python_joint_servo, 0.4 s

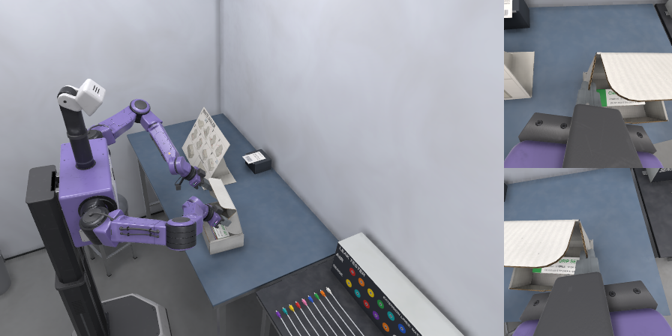R joints 104 37 53 117 -129 -63 112, 551 -101 983, 69 12 -71, 21 -98 3, 2. L joints 99 47 59 120 -130 -67 107, 546 144 983, 70 -8 -71, -16 -99 -4, 2. Torso joints 839. Base. Camera 197 -1261 2222, 29 74 -61, 94 -34 4
right.servo_j([1.823, 0.648, 0.931, 2.042, -2.248, -1.091, 1.954])
right.gripper.move(0.002)
left.servo_j([1.725, 0.827, 1.027, 2.103, -2.264, -1.164, 1.865])
left.gripper.move(0.002)
torso.move(0.839)
base.move(0.000, 0.000, 0.000)

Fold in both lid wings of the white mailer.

right.servo_j([1.600, 0.469, 0.936, 2.038, -2.415, -1.673, 2.687])
right.gripper.move(0.003)
left.servo_j([1.495, 0.644, 1.020, 2.104, -2.494, -1.711, 2.614])
left.gripper.move(0.003)
